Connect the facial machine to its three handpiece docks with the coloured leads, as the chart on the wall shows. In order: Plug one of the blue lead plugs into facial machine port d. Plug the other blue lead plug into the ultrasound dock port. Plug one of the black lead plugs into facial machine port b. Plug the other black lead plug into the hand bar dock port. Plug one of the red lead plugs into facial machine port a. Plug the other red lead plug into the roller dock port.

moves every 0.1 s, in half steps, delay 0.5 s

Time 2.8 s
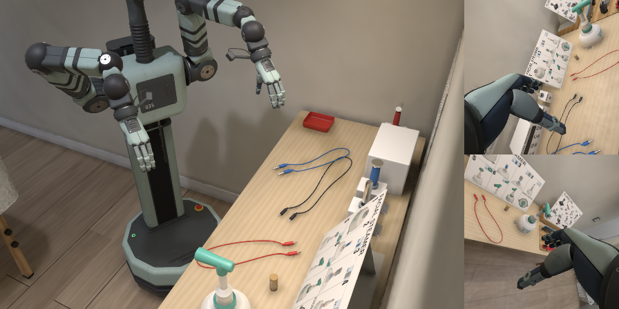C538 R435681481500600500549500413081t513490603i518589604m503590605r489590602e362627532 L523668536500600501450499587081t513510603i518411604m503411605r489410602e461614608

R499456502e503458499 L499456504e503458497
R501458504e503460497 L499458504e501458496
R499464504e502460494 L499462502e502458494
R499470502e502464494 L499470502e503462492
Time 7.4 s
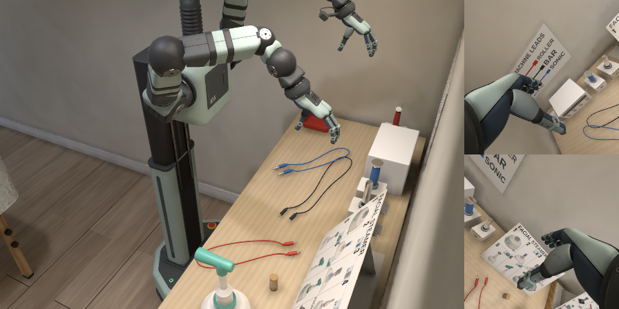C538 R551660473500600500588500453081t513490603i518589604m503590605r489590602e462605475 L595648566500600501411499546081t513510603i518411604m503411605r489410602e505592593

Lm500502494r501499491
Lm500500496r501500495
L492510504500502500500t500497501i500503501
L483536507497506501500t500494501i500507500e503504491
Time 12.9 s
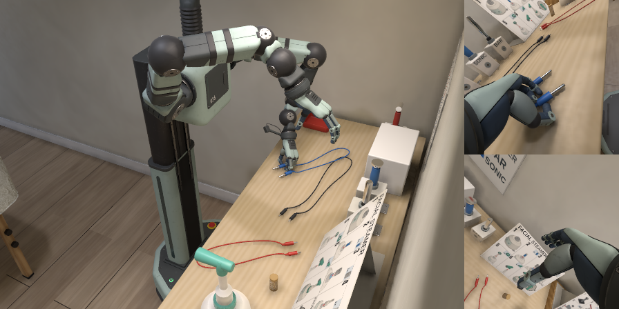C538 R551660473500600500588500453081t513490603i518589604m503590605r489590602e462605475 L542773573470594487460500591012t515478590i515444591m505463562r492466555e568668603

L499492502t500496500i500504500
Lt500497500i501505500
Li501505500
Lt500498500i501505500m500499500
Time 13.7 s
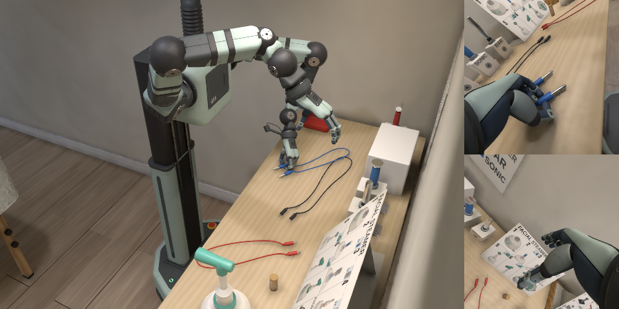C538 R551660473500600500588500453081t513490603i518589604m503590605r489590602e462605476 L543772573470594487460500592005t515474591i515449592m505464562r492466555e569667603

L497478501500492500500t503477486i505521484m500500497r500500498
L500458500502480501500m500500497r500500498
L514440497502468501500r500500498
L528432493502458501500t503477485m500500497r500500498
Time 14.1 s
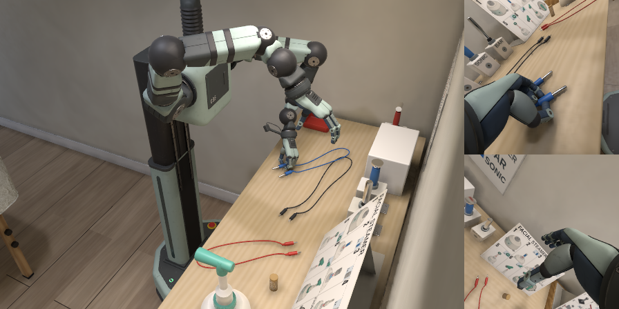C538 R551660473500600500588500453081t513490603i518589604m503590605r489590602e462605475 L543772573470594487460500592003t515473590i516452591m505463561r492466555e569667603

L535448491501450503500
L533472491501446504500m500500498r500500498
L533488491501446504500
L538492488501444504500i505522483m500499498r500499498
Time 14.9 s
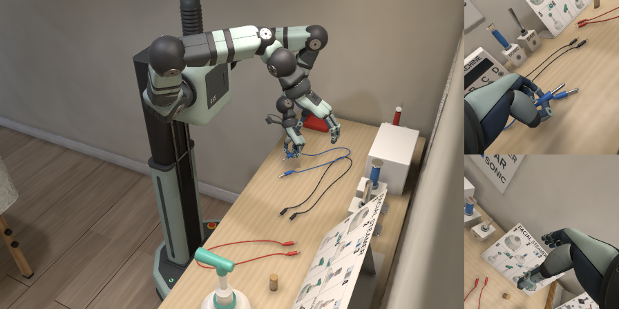C538 R551660473500600500588500453081t513490603i518589604m503590605r489590602e462605475 L551757571476594476423496564001t515472590i515452592m505463555r492466549e568651605

L545496488499448504500
L547494487501444504500e480490455
L549496488502442505500
L547496487503442503500
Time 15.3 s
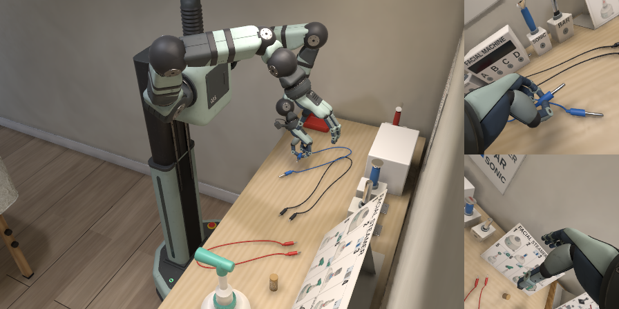C538 R551660473500600500588500453081t513490603i518589604m503590605r489590602e462605476 L560756568483593468404493528002t515472590i515452592m505462553r492465548e565644595

L543500488503442503500
L540502489501442504500
L542504490501442504500
L547508487501444504500
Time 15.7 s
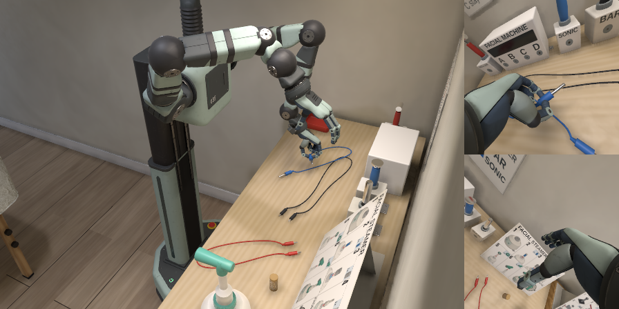C538 R551660473500600500588500453081t513490603i518589604m503590605r489590602e462605476 L570755565493593463401489490002t515472590i515452592m505462553r492464547e561642587

L557518482499444504500
L566530477497444503500
L559534479497452503500
L544528484499464502500
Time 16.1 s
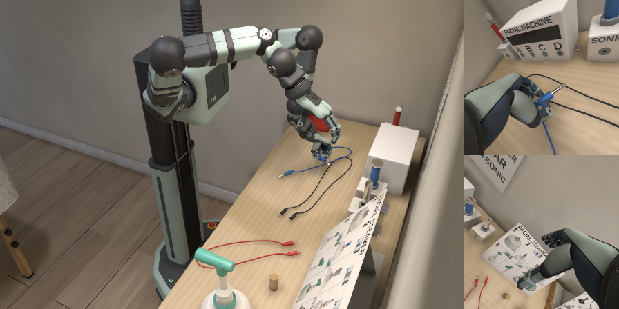C538 R551660473500600500588500453081t513490603i518589604m503590605r489590602e462605475 L580755562506593464414486451002t515472590i515452592m505462553r492464547e559644581

L524516492500478500500
L510506497
L502500501498498499500
hold
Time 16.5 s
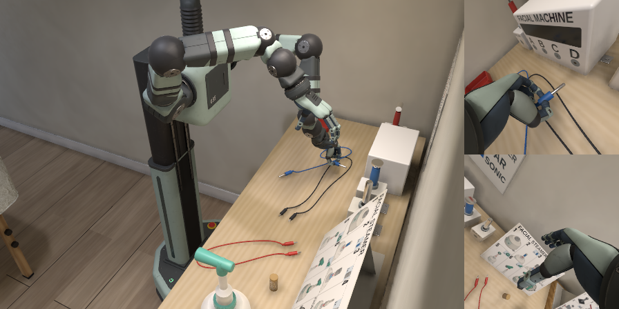C538 R551660473500600500588500453081t513490603i518589604m503590605r489590602e462605475 L593760557517593468441483421002t515472590i515452592m505462553r492464547e559654578

hold
L499500502
hold
hold
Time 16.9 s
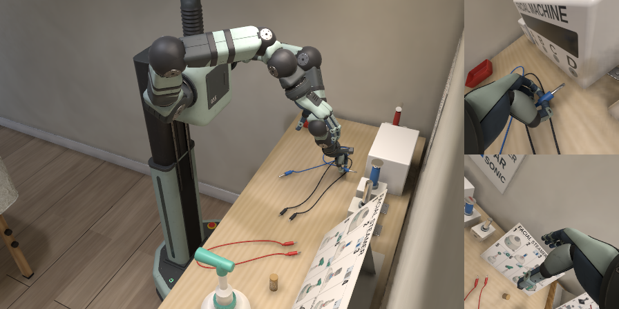C538 R551660473500600500588500453081t513490603i518589604m503590605r489590602e462605475 L598763555521593470453483414002t515472590i515452592m505462553r492464547e558658576

L508500503
L518502502
L522502504
L522502504
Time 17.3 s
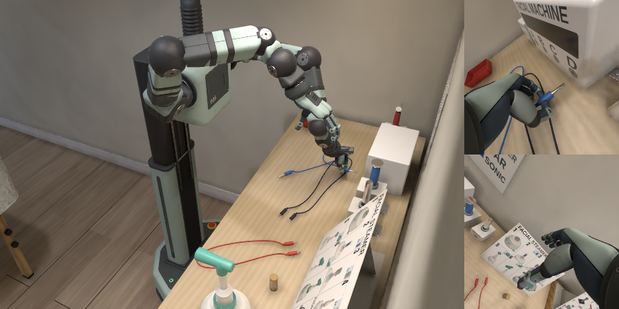C538 R551660473500600500588500453081t513490603i518589604m503590605r489590602e462605475 L598763555521593470453482414002t515472590i515452592m505462553r492464547e558659576

L515500501
L506500500
hold
hold
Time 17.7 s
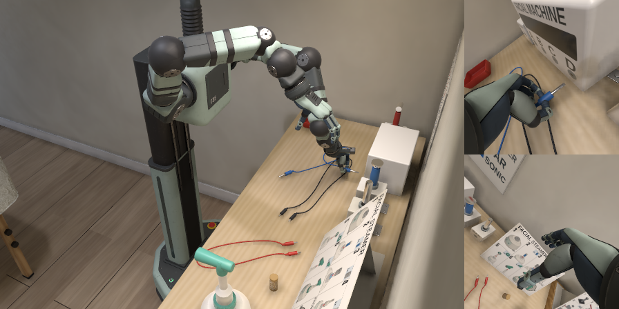C538 R551660473500600500588500453081t513490603i518589604m503590605r489590602e462605475 L600764555520593470453482414002t515472590i515452592m505462553r492464547e558660576

hold
L500498500
L504498499
L507498498
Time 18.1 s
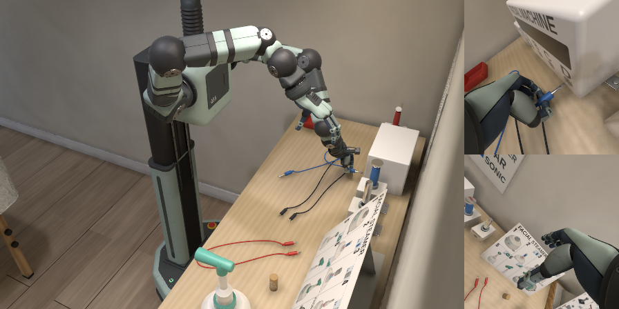C538 R551660473500600500588500453081t513490603i518589604m503590605r489590602e462605475 L603764555520593470453482414002t515472590i515452592m505462553r492464547e558661576

L508498496
L508498496
L507498498
hold
L500498500
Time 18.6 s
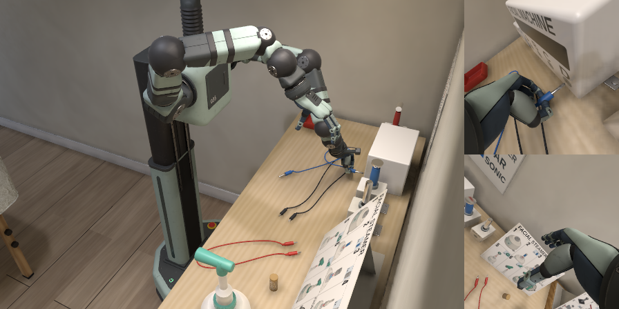C538 R551660473500600500588500453081t513490603i518589604m503590605r489590602e462605475 L604764555521593470453482414002t515472590i515452592m505462553r492464547e558661576

hold
hold
L502498501
L504496499
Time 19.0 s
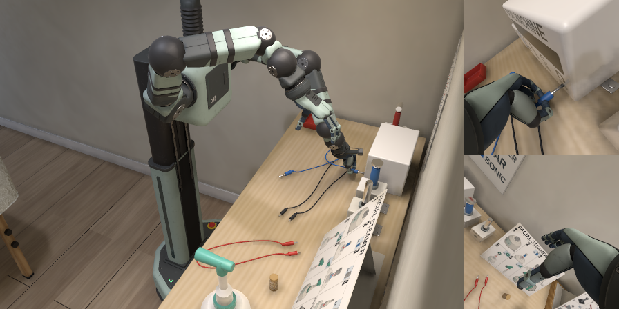C538 R551660473500600500588500453081t513490603i518589604m503590605r489590602e462605475 L606764554520593470453482414002t515472590i515452592m505462553r492464547e558662576

L507496498
L508496496
L510498497
L512498496
L513496494
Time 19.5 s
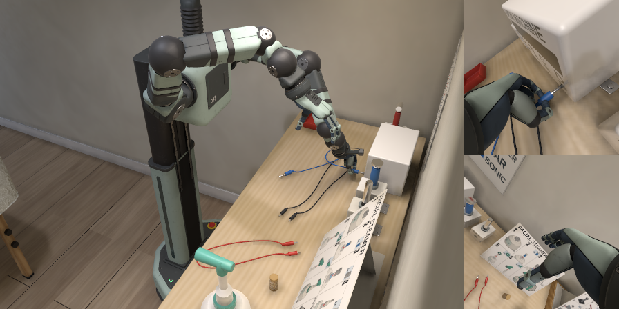C538 R551660473500600500588500453081t513490603i518589604m503590605r489590602e462605475 L606764553521593470453482414002t515472590i515452592m505462553r492464547e558662575

L515498493
L513498492
L516496491t504478486i506522481
L519496490
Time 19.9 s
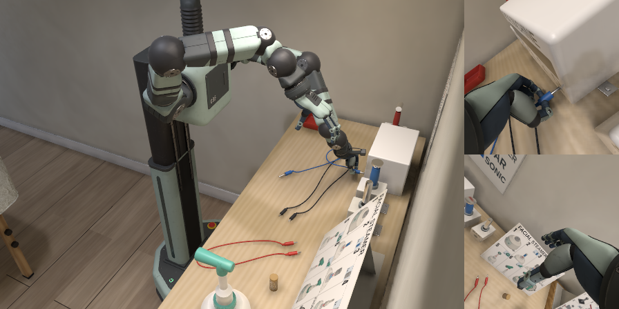C538 R551660473500600500588500453081t513490603i518589604m503590605r489590602e462605475 L608764553520593470453482414002t514471590i515452592m505462553r492464547e558663575

L519496488
L522496487
L517498489
L512496491
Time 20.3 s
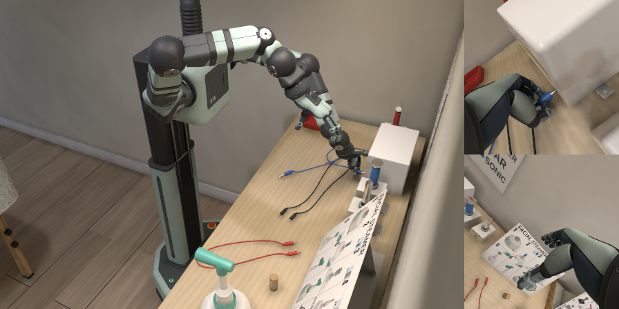C538 R551660473500600500588500453081t513490603i518589604m503590605r489590602e462605475 L609764552520593470453482414002t514471590i515452592m505462553r492464547e557665574

hold
hold
hold
L498496499
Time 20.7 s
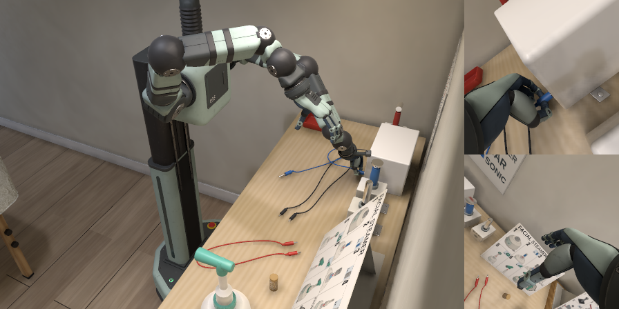C538 R551660473500600500588500453081t513490603i518589604m503590605r489590602e462605475 L612764551520593470453482413002t513471590i515452592m505462553r492464547e556667573

L490496505
L489498507
hold
hold
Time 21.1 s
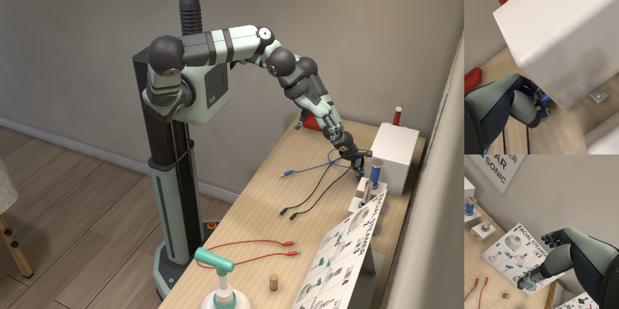C538 R551660473500600500588500453081t513490603i518589604m503590605r489590602e462605475 L612764550520593470453482413002t513471590i515452592m505462553r492464547e556667573

L492496504t502483490i504518487
L494496504t500494497i501507496
L495496502t499500500i500501500
L495496502t500501500i500499500
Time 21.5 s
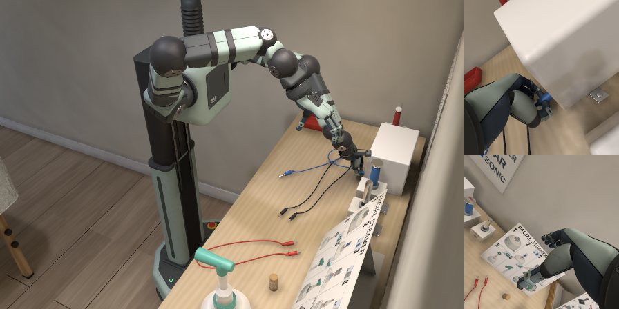C538 R552661472499600500588500453081t513490603i518589604m503590605r489590602e462605475 L611764551521593470453482414002t515472590i515452592m505462553r492464547e557665574

hold
Lt500501499i500499499
L497498503t500503499i500498499
Lt499507501i499493499m500501503r500501502
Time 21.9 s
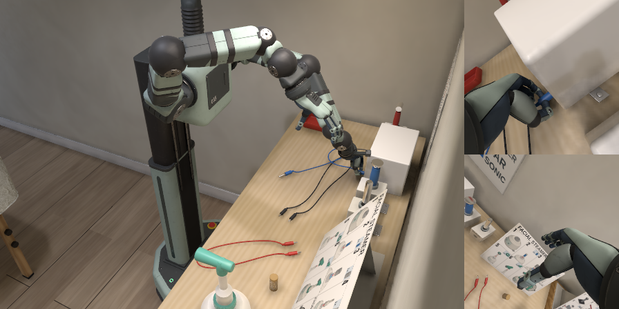C538 R551660473500600500588500453081t513490603i518589604m503590605r489590602e462605475 L611764551521593470453482414003t516472590i515452592m505462553r492464547e557665574

Lt499506500i499491499m500501506r500501504
Lt499503500i499495500m500501506r500500505
Lt499500500m500500505r500501505
Lm500500504r500501504
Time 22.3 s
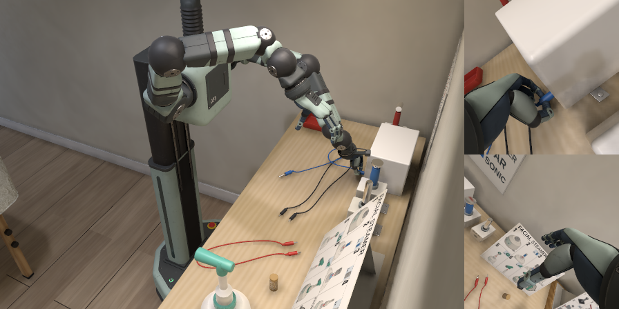C538 R551660473500600500588500453081t513490603i518589604m503590605r489590602e462605475 L611763551520593470453482414005t516474590i515449592m505462553r492464547e557664574

L499498504i500501500r500501503
hold
L499498504r500500501
hold
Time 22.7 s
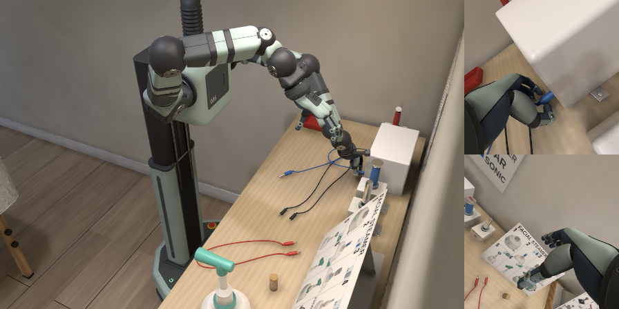C538 R551660473500600500588500453081t513490603i518589604m503590605r489590602e462605475 L611763551520593470453482414014t515479590i514442591m505464559r492465551e557664574

hold
L499498502
L492484506
L479462512500504500500
L461442520501510498500
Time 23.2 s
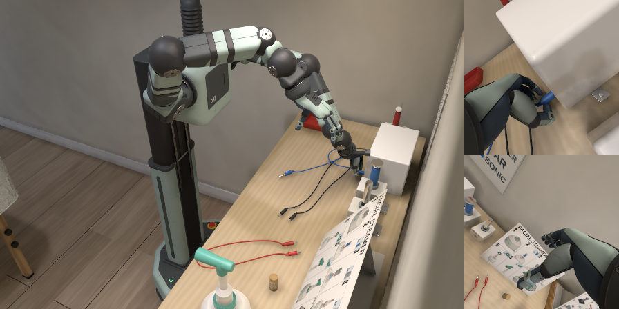C538 R551660473500600500588500453081t513490603i518589604m503590605r489590602e462605475 L611763551521593470453482414013t514479591i514443592m505464562r492466555e557664574

L442436526501516498500
L440448525501526498500
L453470519501540498500
L463488514501548496500
L464494512501552496500
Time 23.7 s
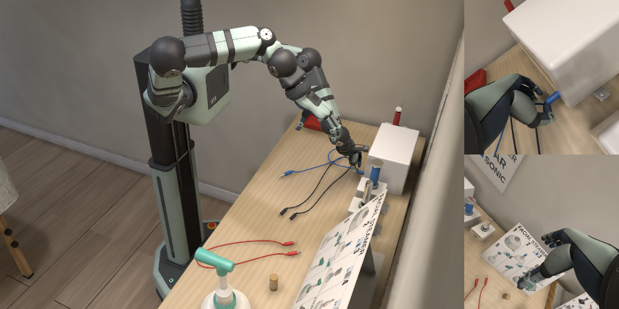C538 R551660473500600500588500453081t513490603i518589604m503590605r489590602e462605475 L607757553520593469450483415013t514479591i514443592m505464562r492466555e559655577

L461498514501552496500
L459498515501552496500
L457500514499552496500
L457500514499554496500
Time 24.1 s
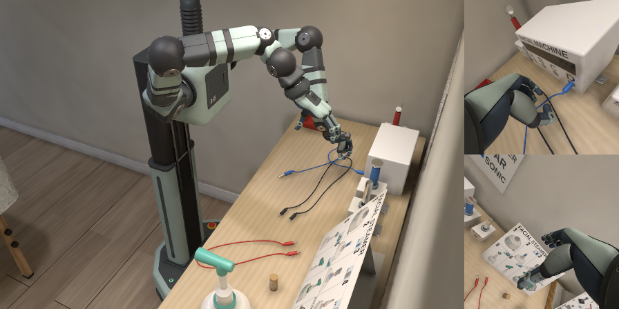C538 R551660473500600500588500453081t513490603i518589604m503590605r489590602e462605475 L596749557514593465429485431013t514479591i514443592m505464562r492466555e559642583

L457502514501554496500
L457502514501554496500
L456502516501552496500
L456500516499552496500
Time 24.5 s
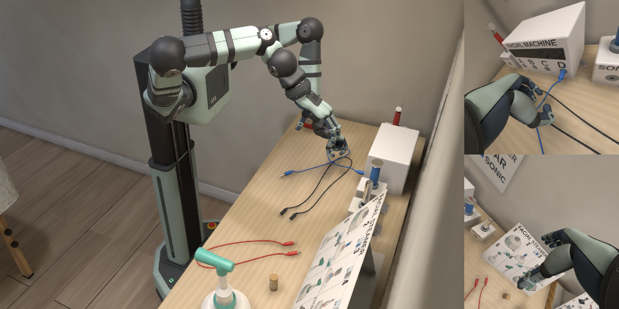C538 R551660473500600500588500453081t513490603i518589604m503590605r489590602e462605475 L588749560503593463408488463013t514479591i514443592m505464562r492466555e560637588

L457502514499554496500
L457502512499554496500
L460504511501554496500
L463506508500554494500
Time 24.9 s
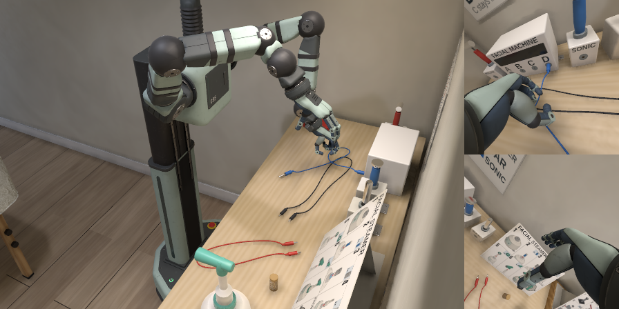C538 R551660473500600500588500453081t513490603i518589604m503590605r489590602e462605475 L578750563491593465400491501013t514479591i514443592m505464562r492466555e562636596

L461510509499554496500
L455514514499554496500
L448524515499554496500
L444540514497554497500
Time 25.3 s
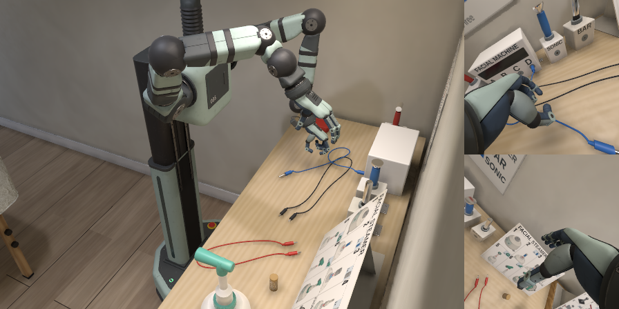C538 R551660473500600500588500453081t513490603i518589604m503590605r489590602e462605475 L569750566482594471408494539013t514479591i514443592m505464562r492466555e565638605

L448546513496548499500
L462538510496536499500
L476524506499524497500
L488512504500512500500
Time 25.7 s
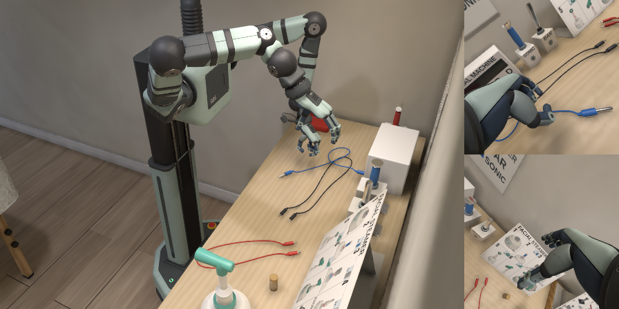C538 R551660473500600500588500453081t513490603i518589604m503590605r489590602e462605475 L560754568475595479429498571013t514479591i514443592m505464562r492466555e567644610

L493504502500504500500
hold
hold
hold
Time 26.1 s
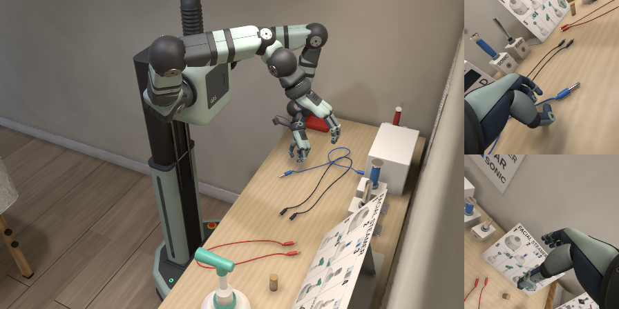C538 R551660473500600500588500453081t513490603i518589604m503590605r489590602e462605475 L552762571472595484452500588013t514479591i514443592m505464562r492466555e569654611

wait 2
L498500499
hold
L498500499
hold
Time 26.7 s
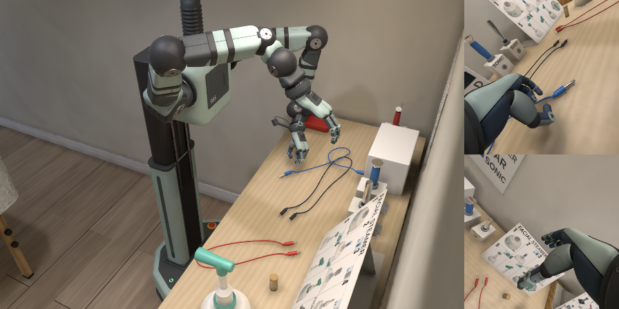C538 R551660473500600500588500453081t513490603i518589604m503590605r489590602e462605475 L552762571471595484453500588013t514479591i514443592m505464562r492466555e569654611

hold
L491510484
L484522469500498500500
L480528461
L481526464500496500500
L487528478
L492530493
L496524501
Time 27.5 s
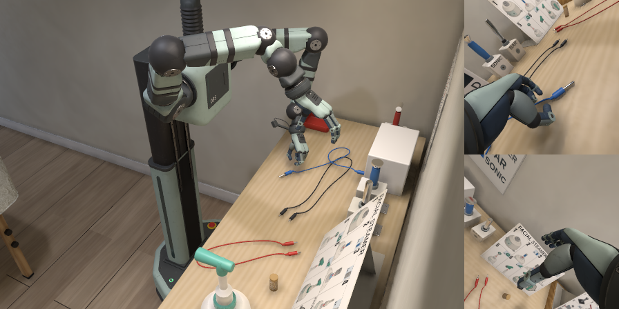C538 R551660473500600500588500453081t513490603i518589604m503590605r489590602e462605475 L550765567471595484453500588013t514479591i514443592m505464562r492466555e569657608

L497516501
hold
hold
hold
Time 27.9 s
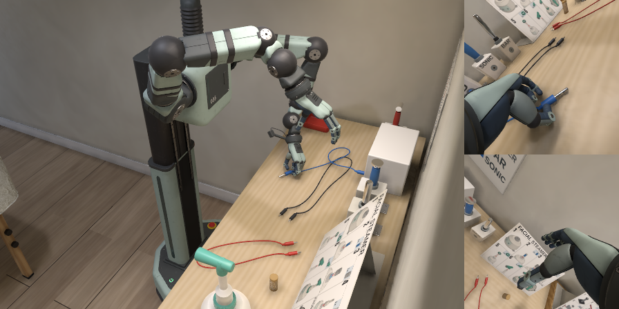C538 R551660473500600500588500453081t513490603i518589604m503590605r489590602e462605475 L547771562471594484451500587013t514479591i514443592m505464562r492466555e569664604

hold
L497498501t500499501i500501501
L497492501t500495501i500504501
L497492501
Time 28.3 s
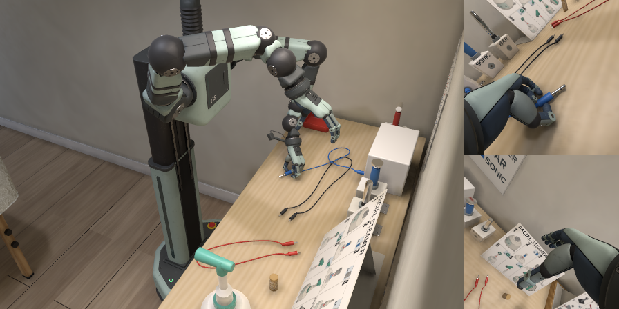C538 R551660473500600500588500453081t513490603i518589604m503590605r489590602e462605475 L547772562471594484451500587013t514479590i514443591m505464562r492466555e569666603

Li501505500
Li501506500
Lt500498500
Li500505500
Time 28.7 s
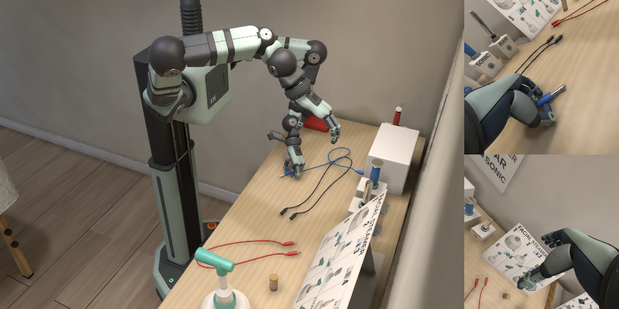C538 R551660473500600500588500453081t513490603i518589604m503590605r489590602e462605475 L547772562471594484451500587011t514478591i514444592m505464562r492466555e569665603

Lt501497497i501504497
L499498502t502487492i503513491m500500498r500500498
L499490502t503479486i505519485m500500497
L500456500t503478486i505519485r500500497
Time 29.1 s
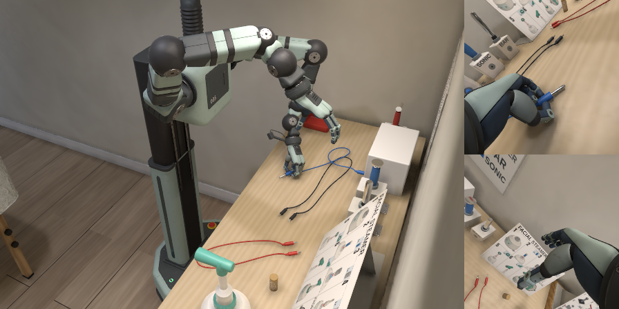C538 R551660473500600500588500453081t513490603i518589604m503590605r489590602e462605475 L547772562471594484451500587005t514474591i515450592m505464562r492466555e569665603

L498422499t503477486i505521484m500500497
L498406499r500500498
L497410501m500500497r500500498
L497442501i505522483r500500498
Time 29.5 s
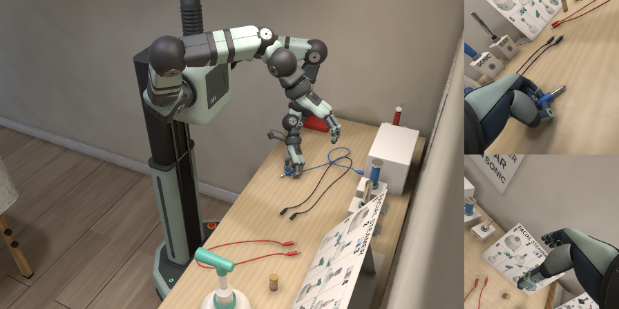C538 R551660473500600500588500453081t513490603i518589604m503590605r489590602e462605475 L547771562471594484451500587002t515473590i515452591m506464560r492466554e569664604

hold
Lm500500498r500500498
hold
hold
